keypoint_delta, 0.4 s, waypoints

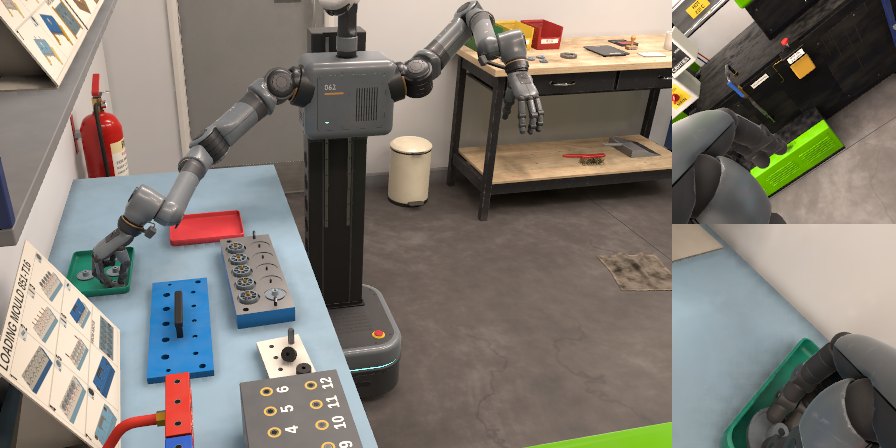R -551 903 1419, 1 100 0, -93 1 -37, 10, tips 17 32 124, 25 58 125, 6 59 125, -13 40 66. L 510 598 1779, 0 100 1, -27 -1 96, 96, tips 17 13 122, 29 -106 123, 6 -107 125, -18 -107 121. Base. Camera 928, 0 46 89, 100 -1 0

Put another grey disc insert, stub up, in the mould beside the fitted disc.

R501471499491500498510499505t501506498i500495499m500497498r500500499 L499500500 B500500500
